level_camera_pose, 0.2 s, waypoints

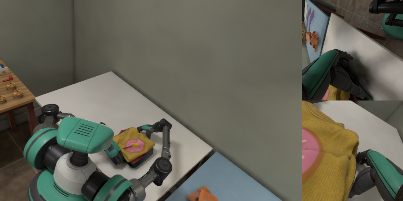R 153 1178 1079, -15 98 -15, -73 -1 69, 93, tips 15 -7 124, 21 100 126, 4 101 125, -12 102 122, -28 101 104. L -20 1159 902, 18 88 44, -60 -26 76, 94, tips 15 8 124, 21 -101 125, 4 -101 125, -12 -101 122, -27 -101 104. Base. Camera 1197, 11 61 78, 98 -18 0
R538795520485598485427499569093t500500500i500500500m500500500r500500500l500500500 L495790475518588544440474576094t500500500i500500500m500500500r500500500l500500500 B500500500

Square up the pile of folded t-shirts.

R538794519485598485426499568093t501500499i501499500m501501500r500499500l499500501 L495790476518588544440474576094t500499500i500499500m499500500l500501500
